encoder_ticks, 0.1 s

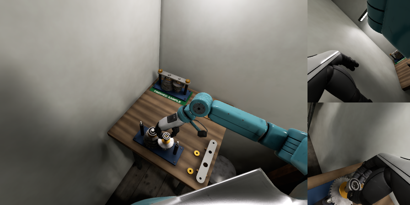R joints 21 43 -42 108 66 -61 -35, 363 -155 141, -1 0 -100, 30 95 0, 26, tips 15 25 124, 24 67 125, 7 66 125. L joints -29 25 110 144 134 -98 -19, 129 362 487, 48 -23 -84, -73 42 -53, 96, tips 15 12 123, 21 -106 124, 4 -106 125. Torso joints 496. Base. Head -16 50. Camera 96 -21 709, 62 -18 -76, -27 -96 0
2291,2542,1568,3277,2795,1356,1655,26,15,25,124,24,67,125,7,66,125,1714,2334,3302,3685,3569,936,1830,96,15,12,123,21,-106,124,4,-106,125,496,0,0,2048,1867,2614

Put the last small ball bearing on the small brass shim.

2284,2535,1563,3257,2792,1370,1638,11,17,45,119,23,58,123,7,57,122,1714,2334,3302,3685,3569,936,1830,96,15,12,123,21,-106,124,4,-106,125,496,0,0,2048,1867,2614
